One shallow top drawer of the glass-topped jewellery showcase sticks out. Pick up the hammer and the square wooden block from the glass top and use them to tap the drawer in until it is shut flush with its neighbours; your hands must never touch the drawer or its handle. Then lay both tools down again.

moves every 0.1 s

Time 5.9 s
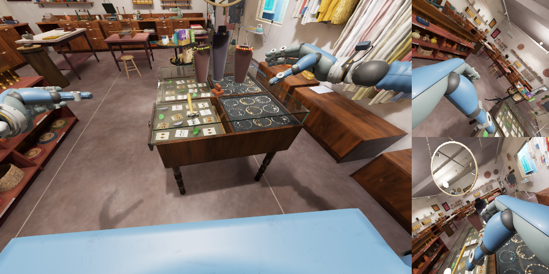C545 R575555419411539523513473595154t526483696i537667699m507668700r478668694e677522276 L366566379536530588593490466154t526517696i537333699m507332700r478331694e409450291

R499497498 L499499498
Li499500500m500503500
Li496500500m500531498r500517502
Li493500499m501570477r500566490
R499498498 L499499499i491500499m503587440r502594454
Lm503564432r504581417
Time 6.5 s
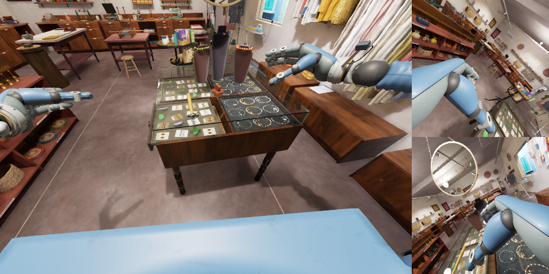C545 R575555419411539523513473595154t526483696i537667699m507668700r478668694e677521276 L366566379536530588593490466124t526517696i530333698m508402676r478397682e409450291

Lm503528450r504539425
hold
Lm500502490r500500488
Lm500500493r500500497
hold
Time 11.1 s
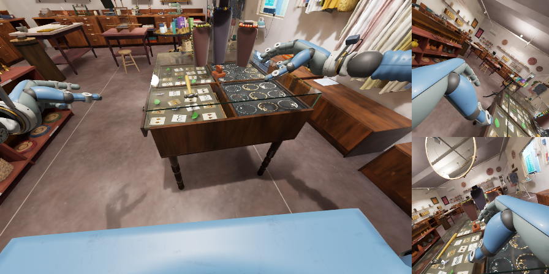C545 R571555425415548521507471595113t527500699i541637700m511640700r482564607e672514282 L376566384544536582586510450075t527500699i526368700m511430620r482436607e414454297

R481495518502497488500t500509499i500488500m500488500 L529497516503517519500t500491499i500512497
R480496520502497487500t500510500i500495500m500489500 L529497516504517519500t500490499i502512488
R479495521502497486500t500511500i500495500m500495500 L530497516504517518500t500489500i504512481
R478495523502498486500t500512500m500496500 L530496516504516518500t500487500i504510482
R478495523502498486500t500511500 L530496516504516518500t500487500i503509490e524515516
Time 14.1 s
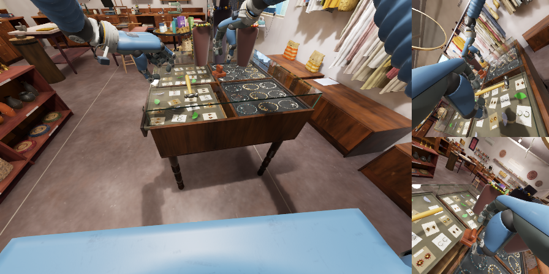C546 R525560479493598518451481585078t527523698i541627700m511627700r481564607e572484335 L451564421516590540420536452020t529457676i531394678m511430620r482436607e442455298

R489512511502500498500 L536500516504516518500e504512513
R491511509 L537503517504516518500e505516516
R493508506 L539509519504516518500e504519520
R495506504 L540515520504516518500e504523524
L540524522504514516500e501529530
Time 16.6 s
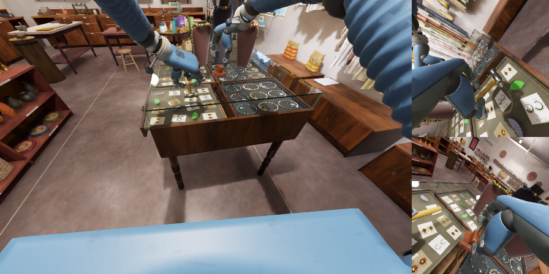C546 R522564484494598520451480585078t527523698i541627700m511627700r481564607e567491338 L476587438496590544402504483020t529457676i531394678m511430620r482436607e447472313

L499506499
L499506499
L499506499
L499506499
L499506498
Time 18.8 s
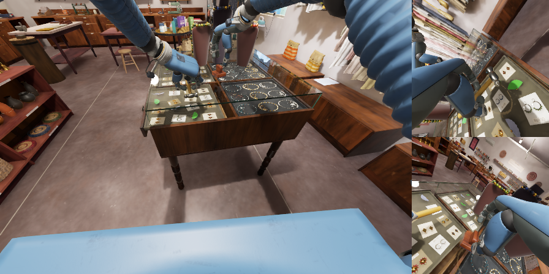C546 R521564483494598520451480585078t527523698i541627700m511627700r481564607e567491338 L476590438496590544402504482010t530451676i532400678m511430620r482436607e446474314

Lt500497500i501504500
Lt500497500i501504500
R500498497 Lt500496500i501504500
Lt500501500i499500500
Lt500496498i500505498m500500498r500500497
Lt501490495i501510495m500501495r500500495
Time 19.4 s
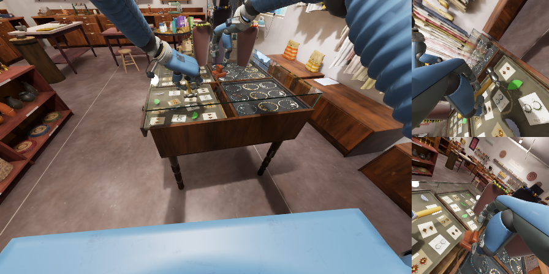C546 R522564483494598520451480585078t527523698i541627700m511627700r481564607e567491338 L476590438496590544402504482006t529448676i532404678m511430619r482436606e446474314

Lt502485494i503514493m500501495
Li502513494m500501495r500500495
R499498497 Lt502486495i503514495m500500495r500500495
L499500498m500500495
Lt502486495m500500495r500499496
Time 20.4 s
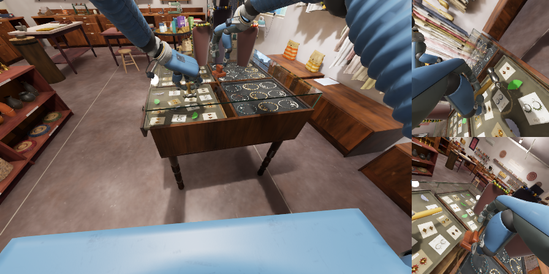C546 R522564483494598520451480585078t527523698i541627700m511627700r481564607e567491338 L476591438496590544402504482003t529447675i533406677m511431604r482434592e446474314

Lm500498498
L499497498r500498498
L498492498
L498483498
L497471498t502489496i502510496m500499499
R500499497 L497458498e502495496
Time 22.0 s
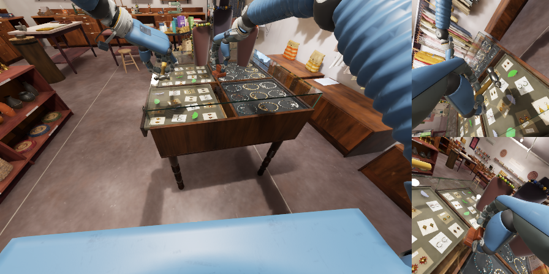C546 R521575485494598519451480585061t527531698i541618700m511618700r481564607e567496341 L445565432495589545402504482004t529446676i533406678m511428601r482431590e428459303

R500509499t500506499i500496499m500497499r500501497 L429498485e462507505
R500506499t499501500i501500500m501500500r501500500 L429498485499499500500e462509505
Ri500501500m500501500r500500501 L429498485e463510505
Rt500503500i500496500m500496500 L430499485e463512505
Rt500505500i500495500 L430499485500499501500e464513505
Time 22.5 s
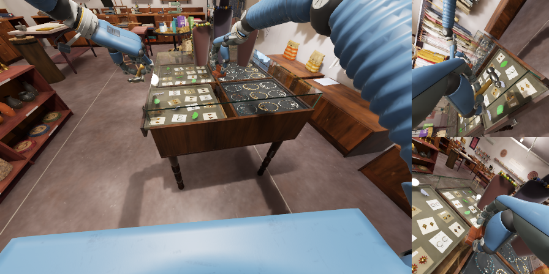C546 R521578486494598520451480585057t526533698i542616700m511616700r482565607e567498341 L417565426496589545402505481004t529446676i533406678m511428601r482431590e412458300

Rm500495500 L430499485500499501500e464515506
Rt500504500i500496500m501500500 L430500485e464516506
Rt500499500i500495500m500501500 L431503486500498501500e464519507
L432508486e463522508
R502499497i500495500 L435516486e464525510
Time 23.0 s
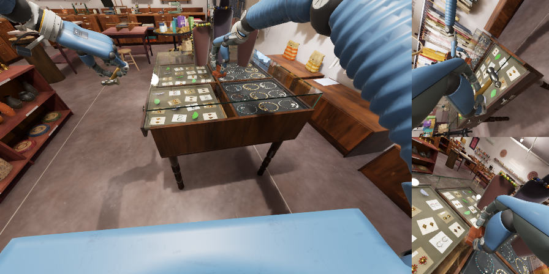C546 R521577486494598520451480585049t527536698i542608700m511614700r481565607e567498342 L390566421495589545402505480004t529446676i533406678m511428601r482431590e398461299

Ri500495500 L438525486500498501500e464528512
Ri500495500 L444534487e465531514
Ri500495500 L451543488500498501500e467535515
Ri500494500 L460551490500498501500e469537517
Ri500494500 L468558491500497501500e472539518
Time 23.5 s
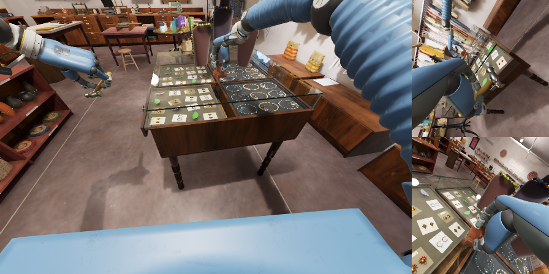C546 R521578486495598520451480585046t527536698i542601700m511614700r481565607e568498342 L368580417494589545403505478004t529446676i533406678m511428601r482431590e384470300

Ri500494500 L476562492
Ri500494500 L482565493501497501500
Ri500494500 L487564494
Ri500494500 L490561495e481543519
Ri500494500 L492555495
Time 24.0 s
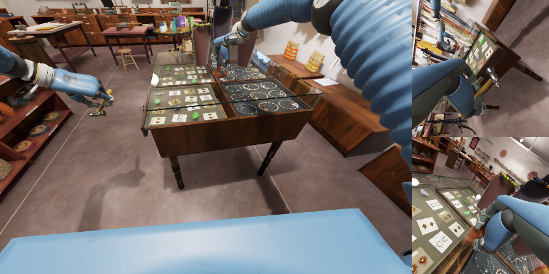C546 R521578486495598520451480585041t527536698i542592700m511614700r481565607e568498341 L360606415493589545403505475004t529446676i533406678m511428601r482431590e375483305

Ri500493500 L493546496501498501500
Ri500493499 L495536496
Rt500512498i499495498m500495499r500500498 L496526497
Rt500505500i499498500m500497500r500500499 L498517497
Rt500501500m500495500
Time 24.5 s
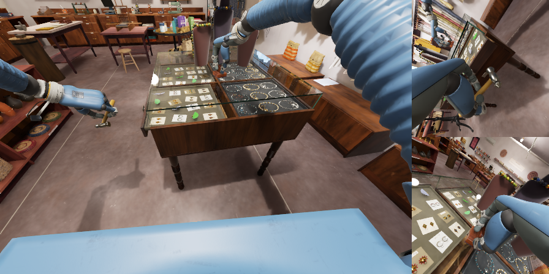C546 R521578486495598520451480585033t527539698i542584699m511613700r481565606e568498341 L357622414492589545404504474004t529446676i533406678m511428601r482431590e371491308

Rt500508499i499497499m500496499r500500499 L501502498500500500500
Rt501518496i498492496m500492497r500500495
Rt502527493i498489495m500489496
Ri498492497m500488496r500500495
Rt501525494i498492498m500485496r500500495
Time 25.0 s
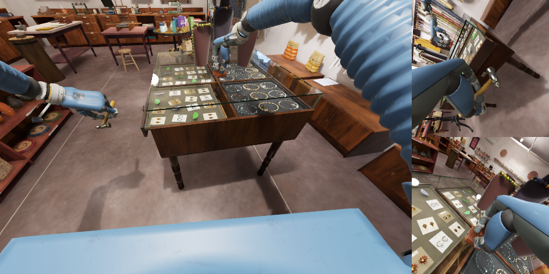C546 R521578486494598520451480585027t527543697i541579697m511613700r481565601e568498341 L357623414492589545404504474004t529446676i533406678m511428601r482431590e370492308

Ri499494498
Rr500501496
Rm499484495r500501496 L502495498
hold
Rt500523494i498496498r500501496
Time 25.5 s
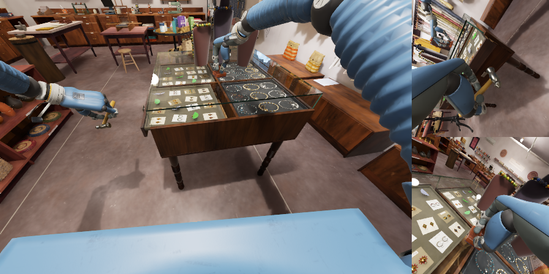C546 R521578486494598520451480585026t528544697i541577697m510614700r481566594e568498341 L358623414492589545404504474004t529446676i533406678m511428601r482431590e371492308

hold
Rm500483495r500502497 L501497498
hold
hold
R501492496
R500485495
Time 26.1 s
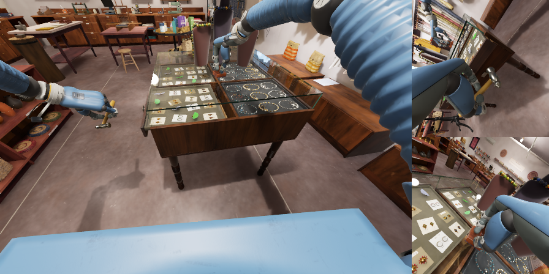C546 R521578486494598520451480585026t527544697i540578697m510614700r481568590e568498341 L358622414492589545404504474004t529446676i533406678m511428601r482431590e371492308

R496475493
R492468489501500501500
R482470480503500501500
R472476472505501501500t499522494i500497499m500483494r500501499
R462486462507501502500
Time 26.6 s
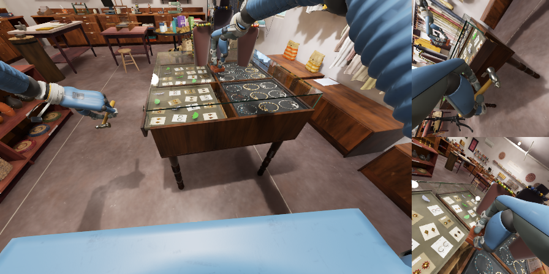C546 R516568481493597522451477584026t527544697i540578697m510614700r481568590e567488336 L358622414492589545404504474004t529446676i533406678m511428601r482431590e370492308

R454493455508502502500
R450497451509502503500
R448499449509502503500
R447499449509502503500
R446500449508501503500
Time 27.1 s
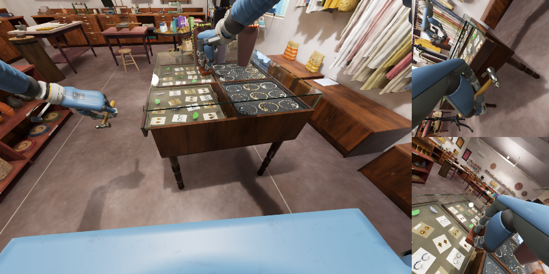C546 R497567465490593536456464582026t527544697i541577697m510614700r481569590e561469324 L358622414492589545404504474004t529446676i533406678m511428601r482431590e371492308

R446500449508501502500
R446500449508501502500
R446500449508501502500
R446500450508502503500e451496478
R445500450509502503500e452500479
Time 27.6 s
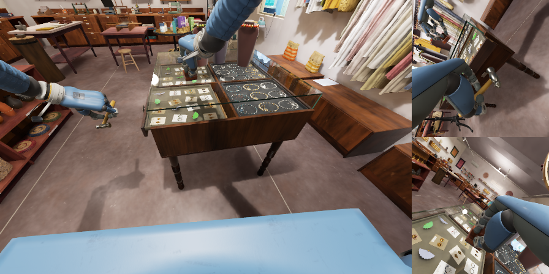C546 R475567446488587549459451577026t527544697i541577697m510614700r481569590e547461312 L358622414492589545404504474004t529446676i533406678m511428601r482431590e371492308

R445501450509502503500e461503486
R445501450509501503500t498522494i499499499m501482494e473507495 Lt504484494
R445501450509501503500e484512506
R445501450509501503500e492518515
R445502450509501503500e496524524 L502497499
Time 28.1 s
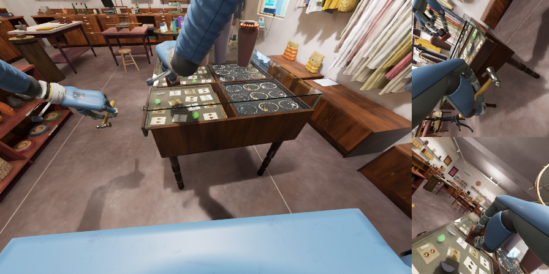C546 R454567428486578561464439570026t526544697i540578697m511614700r481569590e537461308 L358622414492589545404504474004t530446676i533406678m511428601r482431590e372492309

R445501450509502503500e496531530
R444500451509502503500e495538535
R444501451509501503500e492546538
R444501451509501503500e488554539
R444501451509501504500e483561539
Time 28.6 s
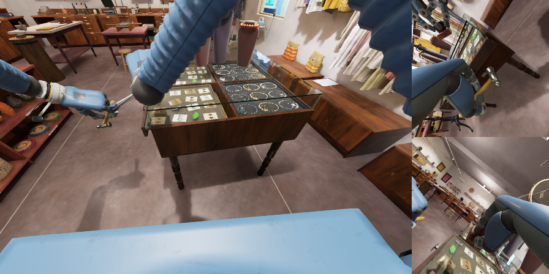C546 R432567409486569571469429563026t526544697i540578697m511614700r481569590e534472318 L358622415492589545404504474004t530446676i533406678m511428601r482431590e372492309

R444502451510501504500e477568537
R445506452511501505500e469577533
R446513453511501505500i500499500e462586527
R454520460511501505500e462586520
R464524469510501504500e464576511 L502498497
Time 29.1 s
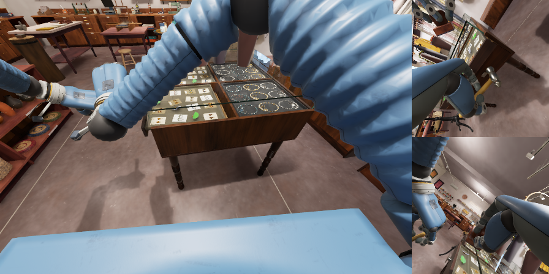C546 R411570391485558580474419553026t526544697i541578697m511614700r481569590e523499329 L358622415492589545404504474004t530446676i533406678m511428601r482431590e372492309

R474526477509501504500e470572508 L503498497
R479527481508500504500e481578511 L504498496
R484533485508500503500e489589513 L505498496500499500500
R489541489508500503500e495600512 L505499495
R493548493509501503500e498606506 L506500494500499501500
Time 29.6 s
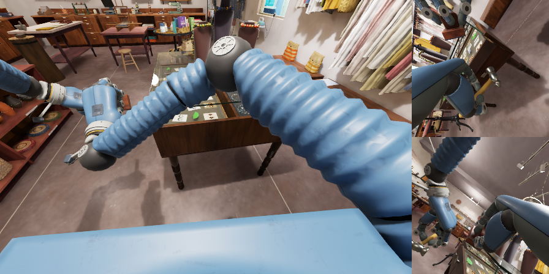C546 R402582384486548586478413545026t526544697i541577697m511614700r481569590e516528333 L360622414491589545404504473004t530446676i533406678m511428601r482431590e372491308

R496555495509501503500i500500501m499481493e500607499 L507501493501499501500
R498560496509501503500e501605491 L508502492501498501500
R501564497509500503500e500599484 L510502491501498501500
R503564498508500503500e500589479 L510503490500498501500
R505559499e503576479 L510503490500498501500
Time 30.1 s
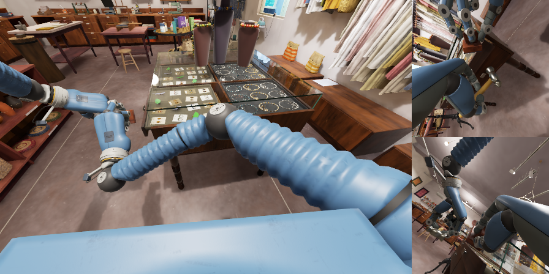C546 R401604383486538592483408535026t526543697i541578698m511614699r481569590e516566330 L362624411489588546404503471004t530446676i533406678m511428601r482431590e372488306

R507551499e507562482 L509502491
R507540499e508547486 L508501493500499501500
R506529500e508536489 L507500494
R505518500500499500500e506524492
hold
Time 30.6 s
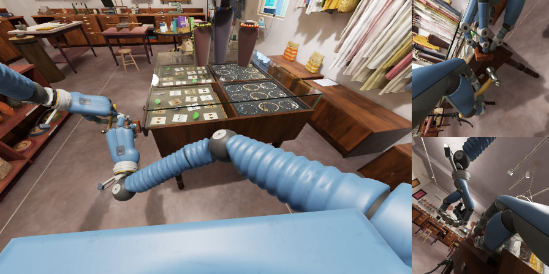C546 R403620383486535593483407533026t526543697i541578698m511614699r481569590e519584325 L364626409487588546405502469004t530446676i533406678m511428601r482431590e372486305

R502503499 L502498498500500500500
hold
hold
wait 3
R502496499
R502495499501500500500
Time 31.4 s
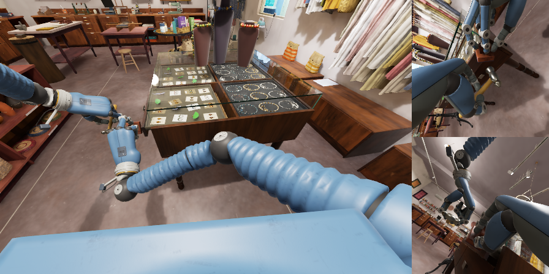C546 R403621383485535592483407533026t526543697i541578698m511614699r481569590e520586325 L365626409487588546405502469004t530446676i533406678m511428601r482431590e372486305

hold
R502496499
hold
hold
R504498500e501506498 L506497501500502501500
R507499501e505509498 L510497503501505501500
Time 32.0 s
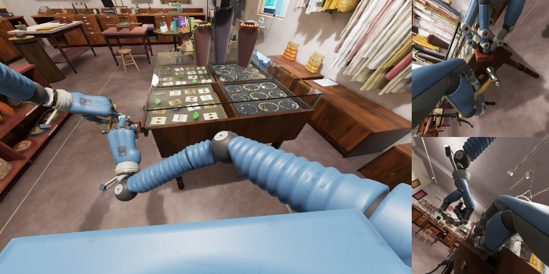C546 R403620383485535593483407532026t526543697i541578698m511614699r481569590e520585326 L365626409487588546405502470004t530446676i533406678m511428601r482431590e372486305

R508500501e507512498 L513497505501508501500
R508499501e508512498 L518497505500507501500
L542497507500500500500e513503511
R503498499t498522494i500501500 L566497508500493499500e519493508
R506497500e503507498 L563497506500491500500e517492506
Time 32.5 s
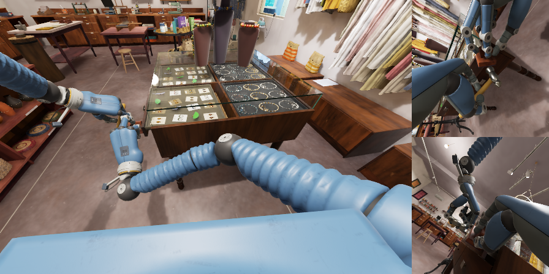C546 R405621384485535593483407532026t526543697i541578698m511614699r481569590e524589326 L379627412488588546404502472004t530446676i533406678m511428601r482431590e376486308

R510497501e507509499 L540496502e511497505
R510498500 L504496497500500500500
R507499500 L478497496501505499500
L462498495501508499500
L463498495500508499500
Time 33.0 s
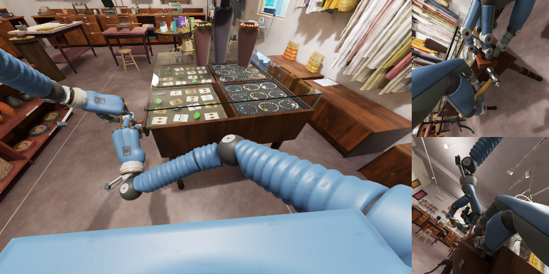C546 R407621384485535593483407532026t527544697i541578698m511614699r481569590e526591326 L378626412488588547403501474004t530446676i533406678m511428601r482431590e377484308

L501498499500501499500
L543498504500493500500e512497506
R507497500e503505498 L555497505500491501500
R511497501e507508499 L539496502
R511498501 L504496497500500501500
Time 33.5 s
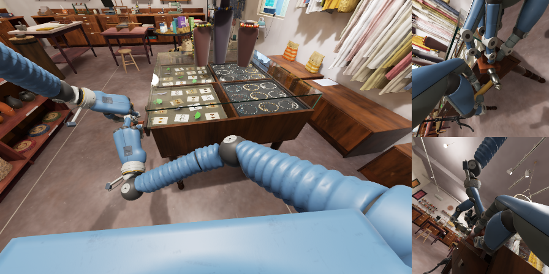C546 R409621385485535593484407533026t527544697i541578698m511614699r481569590e527592326 L387626413485588546405500469004t529446676i533406678m511428601r482431590e379483308

R507498501501500500500 L478497495500505499500
L461498495500508499500
L462498495500508499500
R502498499t496522494 L502498500500501500500e500510507
L544497504500493500500e511498505
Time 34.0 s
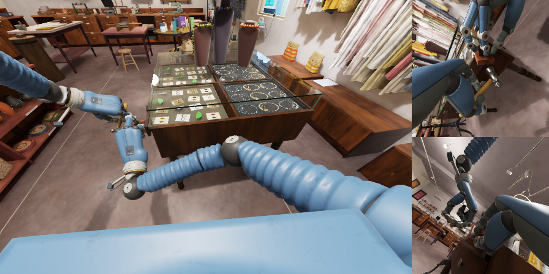C546 R410621385485534593483407532026t526544697i541578698m511614699r481569590e530593327 L379627412491588547403502476004t530447676i533406678m511428601r482431590e377486308

R507497499 L556496505500491501500e516493505
R511497500 L539495502
R511498501 L504496497500499501500
L478497495500505499500
L461498495500508499500
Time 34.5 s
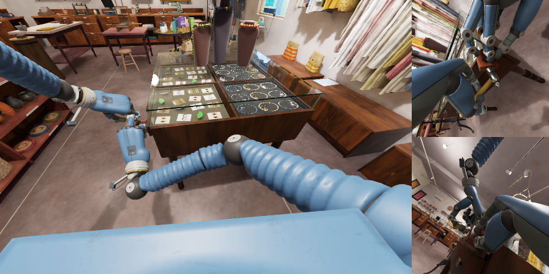C546 R412621385485534593484407532027t526544697i541578698m511614699r481569590e531592328 L385626413487588546404501472004t530446676i533406678m511428601r482431590e379482308

L463498495500508499500
L502498500500501500500e500510507
R503497499 L544498504500493500500
R507497499 L556497505500491501500
R511497500 L540496502
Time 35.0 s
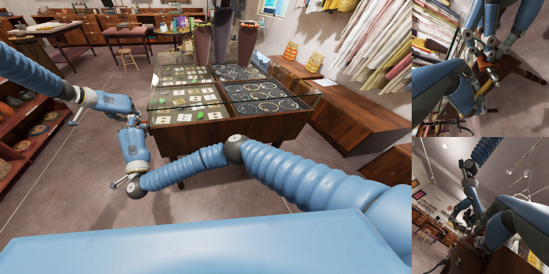C546 R413621385485534593484407532026t526544697i541578698m511614699r481569590e532592328 L390626414487588546405501470004t530447676i533406678m511428601r482431590e380483309

R510497501 L505496497500499501500
R506498500 L478497496500505499500
L461498495500508499500
L463498495500508499500
L502498499500501500500e498510506
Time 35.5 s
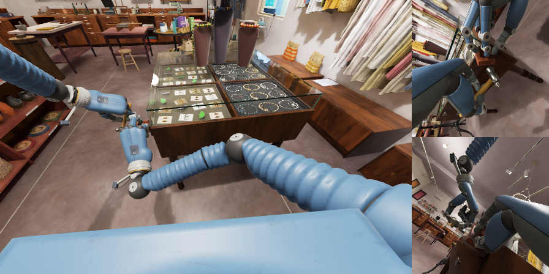C546 R415621386485534593483407532027t526544697i541578698m511614699r481569590e533592329 L382626413490588547403502476004t530446676i533406678m511428601r482431590e379485309

L544498504500493500500
R507497500 L556496505500491500500
R511497500 L540496502
R511498501 L504496497500499501500
L478497496501505500500
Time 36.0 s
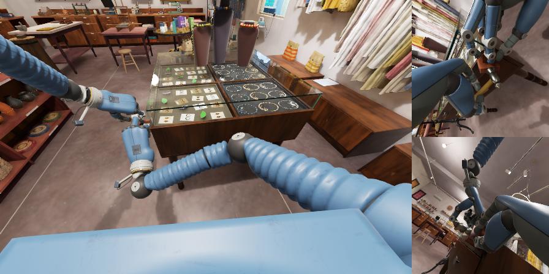C546 R416621386485534593484407532027t526544697i541578698m511614699r481569590e534592330 L393626414486588546405501470004t530446676i533406678m511428601r482431590e381482309

L462498495501508499500
L463498495500508499500
L500498499500501500500e500510507
R503497499 L539498504500493500500e510499506
R506497499 L552497504500491501500e514495505
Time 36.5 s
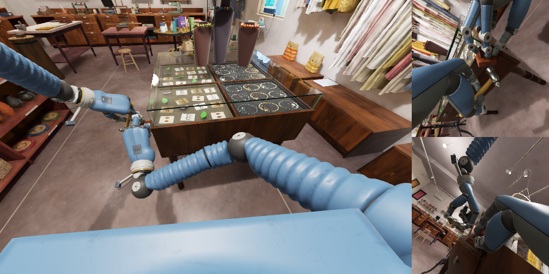C546 R417621386485534593484407532027t526544697i541578698m511614699r481569590e536592330 L390627415489588547404503473004t530446676i533406678m511428601r482431590e380485309

R510497500 L537496502
L504496497500499501500
L479497495500505500500
L465498495500508499500
L462498494500509499500
